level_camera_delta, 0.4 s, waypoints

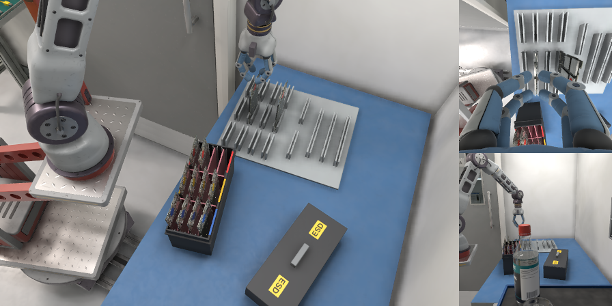R 71 720 731, 0 100 0, 93 0 -36, 9, tips 18 -13 147, 18 13 146, -18 13 147, -18 -12 146. Base. Camera 916, 0 84 54, 100 0 0

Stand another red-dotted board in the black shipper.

R500506500500500500501t500500500i500500500m500500500r500500500 B500500500
